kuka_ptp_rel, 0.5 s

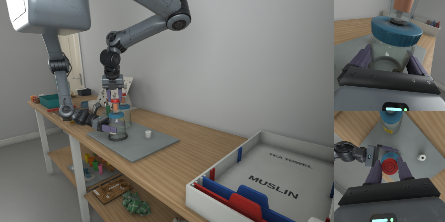R joints 78 6 -117 121 -57 -43 -38, 256 56 221, 21 30 -93, 81 -58 0, 41. L joints 20 34 -116 77 55 18 -136, 257 46 73, 54 -83 -17, -84 -54 0, 86. Torso joints 750. Camera -228 -781 416, 69 67 -27, 70 -71 0

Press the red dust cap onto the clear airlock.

R: PTP_REL {A1 1.28, A2 -0.13, A3 1.42, A4 1.53, A5 -2.44, A6 0.87, A7 2.54}
R: GRIP(31.2)
L: PTP_REL {A1 -0.10, A2 -0.21, A3 0.14, A4 -0.43, A5 0.05, A6 0.20, A7 0.19}
L: GRIP(70.0)
SET_torso({t1 0.8})
